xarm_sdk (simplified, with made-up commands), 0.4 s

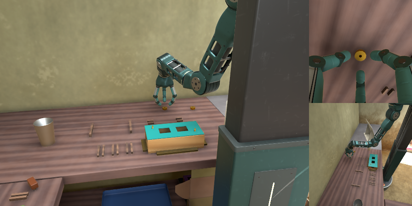R 522 169 46, 0 0 -100, -99 12 0, 43, tips 0 -30 153, 26 15 153, -26 15 153. Base. Camera -621 358 534, 91 -11 -39, -13 -99 -3
arm.set_servo_cartesian([521.6, 169.1, 46.1, 179.8, 0.0, -96.7])
arm.set_gripper_position(248)
arm.move_thumb(0.0, -30.2, 152.6)
arm.move_index(25.9, 15.0, 152.6)
arm.move_middle(-25.6, 14.8, 152.7)
base.move(0.0, 0.0, 0.0)

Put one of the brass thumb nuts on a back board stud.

arm.set_servo_cartesian([521.4, 169.4, 44.3, 180.3, -0.1, -91.2])
arm.set_gripper_position(250)
arm.move_thumb(0.0, -29.9, 152.2)
arm.move_index(26.1, 15.4, 152.7)
arm.move_middle(-25.8, 15.2, 152.8)
base.move(0.1, 0.0, 0.0)
